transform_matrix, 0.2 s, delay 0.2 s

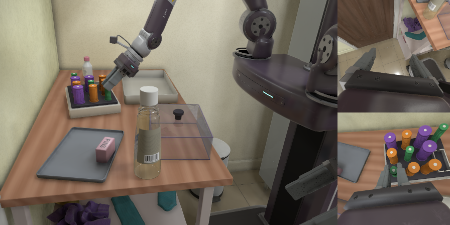R 551 -279 99, 69 10 -71, 15 -99 0, 21. L 293 402 131, 63 -27 -73, -50 -86 -11, 94. Camera 591 657 440, -25 -87 -43, -97 25 5
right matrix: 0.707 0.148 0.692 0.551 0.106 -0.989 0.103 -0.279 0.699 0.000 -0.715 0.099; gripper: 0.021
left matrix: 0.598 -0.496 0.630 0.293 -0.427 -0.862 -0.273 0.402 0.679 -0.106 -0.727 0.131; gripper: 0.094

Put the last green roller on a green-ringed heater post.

right matrix: 0.712 0.156 0.684 0.551 0.109 -0.988 0.111 -0.276 0.693 -0.005 -0.721 0.122; gripper: 0.036
left matrix: 0.597 -0.496 0.630 0.294 -0.428 -0.862 -0.273 0.402 0.678 -0.107 -0.727 0.131
